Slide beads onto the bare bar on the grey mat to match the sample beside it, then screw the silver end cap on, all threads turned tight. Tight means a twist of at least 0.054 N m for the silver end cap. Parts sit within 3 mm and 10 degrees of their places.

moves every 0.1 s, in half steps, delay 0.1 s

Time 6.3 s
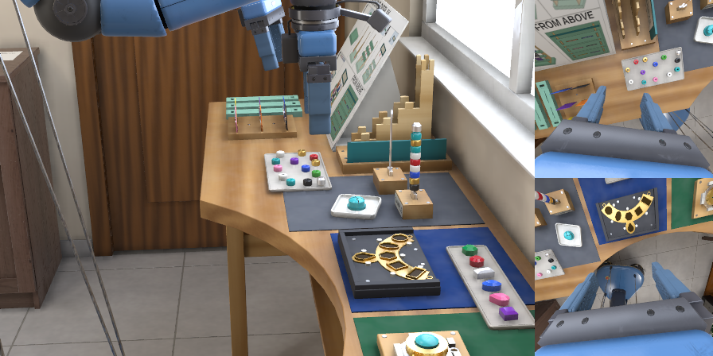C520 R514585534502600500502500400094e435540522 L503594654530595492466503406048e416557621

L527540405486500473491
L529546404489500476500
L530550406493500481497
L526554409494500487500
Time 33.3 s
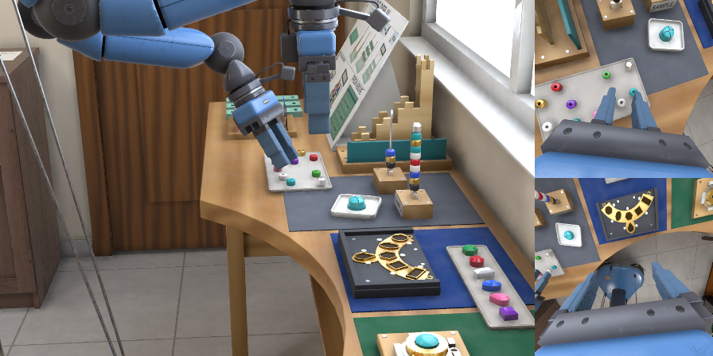C520 R514585534502600500502500400094e435540522 L505631616549584477458500409031e402556617

L500526500
L500516500
hold
hold
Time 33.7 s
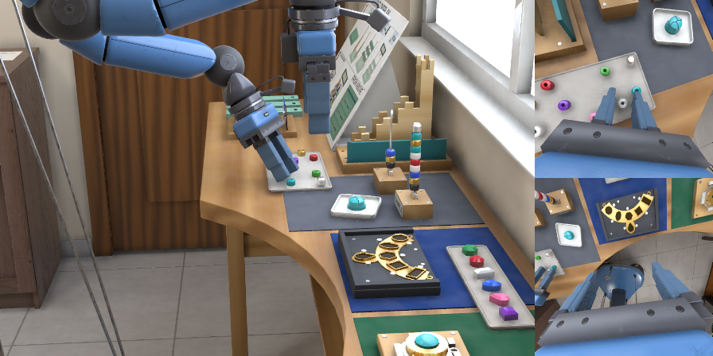C520 R514585534502600500502500400094e435540522 L506635616549584477458500409031e403556617

L498498501500500500470
hold
hold
hold
hold
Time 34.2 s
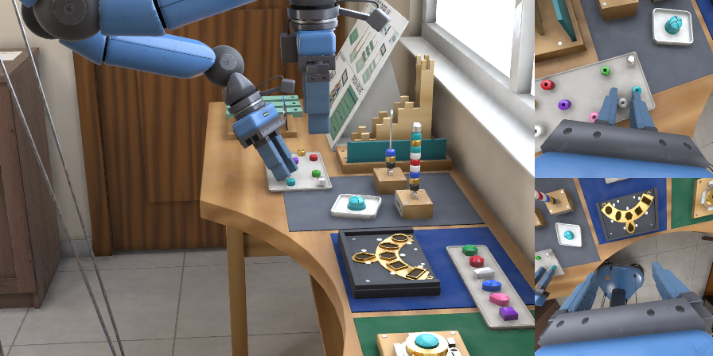C520 R514585534502600500502500400094e435540522 L505635616549584477458500409016e403556617

hold
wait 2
L500474500
L504448499
L522428496
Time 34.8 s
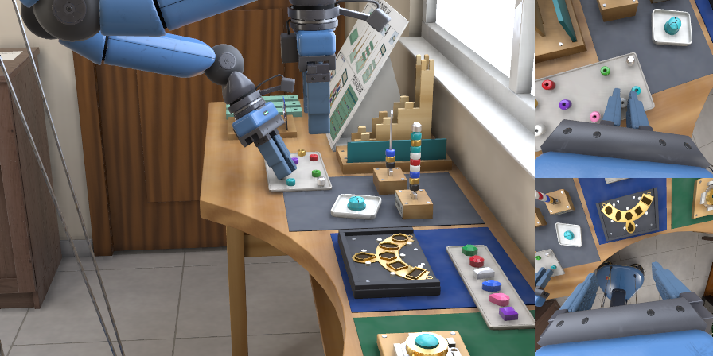C520 R514585534502600500502500400094e435540522 L505631616549584477458500409016e402556617

L545418491500498500500
L569424487500496500500
L583434485500496500500
L589440485500494500500
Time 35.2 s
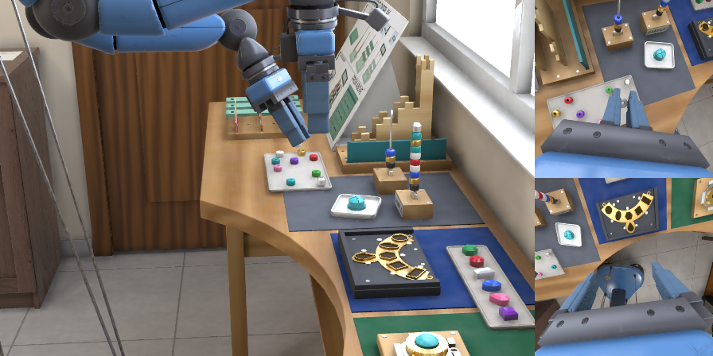C520 R514585534502600500502500400094e435540522 L517615614549584478460500409016e411557618

L589440485500494500500
L587440484500494500500
L583442485500494500500
L563456488
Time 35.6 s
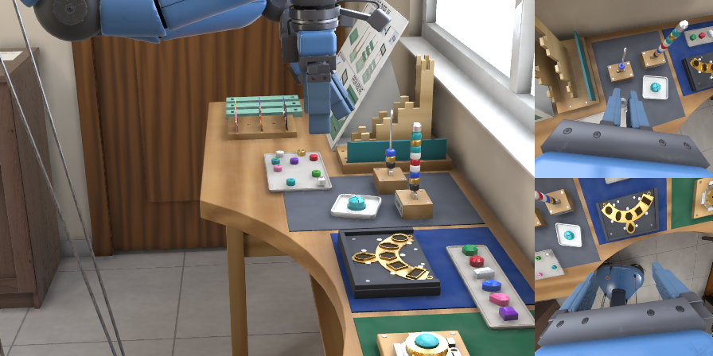C520 R514585534502600500502500400094e435540522 L536602610550584481464500407016e429555619

L542470492500498500500
L522484496
L508492500
L502496501
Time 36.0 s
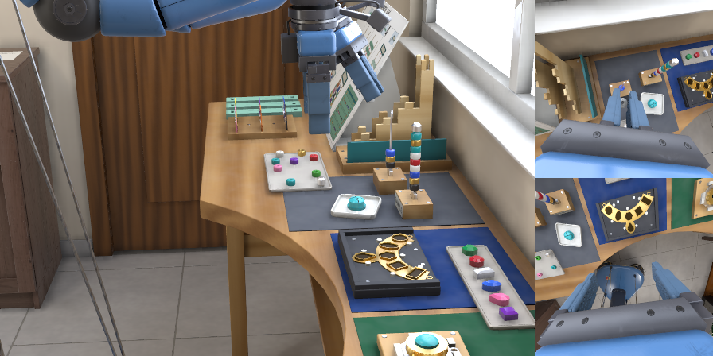C520 R514585534502600500502500400094e435540522 L545596609550585481465500406016e436553619

hold
hold
hold
hold
L521502492
